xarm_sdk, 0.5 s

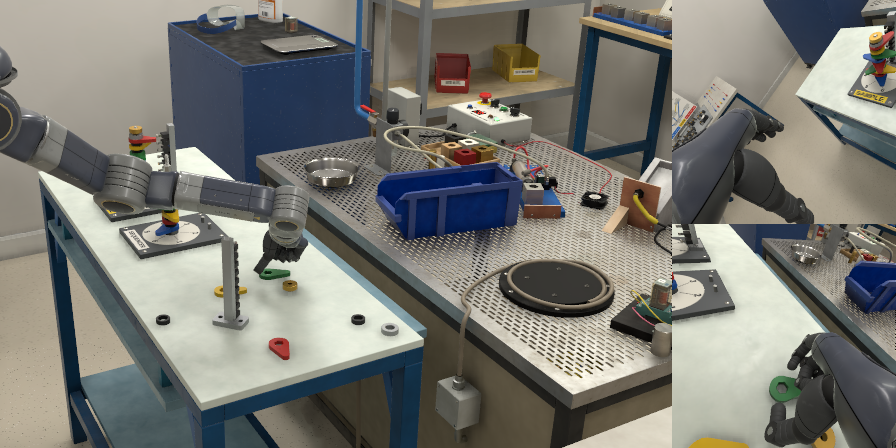R 351 -643 29, 14 38 -92, 93 -37 0, 28, tips 16 17 106, 16 76 108, 6 43 74, -10 40 66, -21 39 59. L 492 -50 342, 0 0 -100, -100 0 0, 96, tips 15 12 123, 21 -106 124, 4 -106 125, -13 -107 122, -28 -104 102. Base. Camera -1335 -691 886, 91 -5 -41, -5 -100 2
right.set_servo_cartesian([350.7, -642.6, 28.9, -179.7, -23.8, 68.4])
right.set_gripper_position(246)
right.move_thumb(16.0, 17.1, 106.5)
right.move_index(16.3, 76.3, 107.7)
right.move_middle(6.4, 43.5, 73.9)
right.move_ring(-10.2, 40.0, 66.3)
right.move_little(-21.3, 39.1, 59.3)
left.set_servo_cartesian([491.6, -50.3, 341.6, 179.9, 0.1, -89.9])
left.set_gripper_position(850)
left.move_thumb(15.0, 12.0, 123.1)
left.move_index(21.1, -105.6, 124.2)
left.move_middle(3.9, -106.2, 125.3)
left.move_ring(-12.6, -106.9, 121.5)
left.move_little(-28.2, -104.4, 102.2)
base.move(0.0, 0.0, 0.0)

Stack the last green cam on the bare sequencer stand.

right.set_servo_cartesian([359.8, -646.1, -1.1, -179.7, -23.8, 68.4])
right.set_gripper_position(245)
right.move_thumb(15.9, 16.5, 106.1)
right.move_index(16.4, 76.4, 106.9)
right.move_middle(6.4, 43.5, 74.0)
right.move_ring(-10.3, 40.1, 66.3)
right.move_little(-21.0, 39.1, 59.4)
left.set_servo_cartesian([491.5, -50.4, 341.6, 179.9, 0.0, -89.9])
base.move(0.1, 0.1, 0.0)
